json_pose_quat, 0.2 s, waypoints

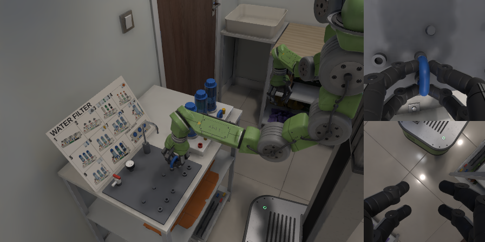R 188 -425 -4, -15 21 -96, 83 56 0, 38, tips 18 -27 147, 18 27 146, -18 27 147, -18 -27 147. L 554 169 49, 22 -4 -97, 96 -17 22, 7, tips 19 10 145, 18 -13 146, -18 -13 146, -18 10 146. Base. Camera 226 837 912, 29 -69 -66, -94 -34 -5
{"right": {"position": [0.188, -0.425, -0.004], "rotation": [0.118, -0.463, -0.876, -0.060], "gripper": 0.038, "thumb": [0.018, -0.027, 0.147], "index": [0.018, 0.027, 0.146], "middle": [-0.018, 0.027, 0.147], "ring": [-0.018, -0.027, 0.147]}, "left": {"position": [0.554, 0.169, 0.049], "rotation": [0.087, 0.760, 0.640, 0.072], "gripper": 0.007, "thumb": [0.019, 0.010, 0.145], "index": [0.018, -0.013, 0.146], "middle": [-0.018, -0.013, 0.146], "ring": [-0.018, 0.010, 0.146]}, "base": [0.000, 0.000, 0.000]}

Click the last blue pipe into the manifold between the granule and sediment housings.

{"right": {"position": [0.188, -0.426, -0.004], "index": [0.018, 0.027, 0.147]}, "left": {"position": [0.554, 0.168, 0.065], "rotation": [0.088, 0.760, 0.640, 0.073], "gripper": 0.000, "thumb": [0.019, -0.008, 0.135], "index": [0.018, 0.018, 0.129], "middle": [-0.018, 0.017, 0.128], "ring": [-0.018, -0.020, 0.128]}}
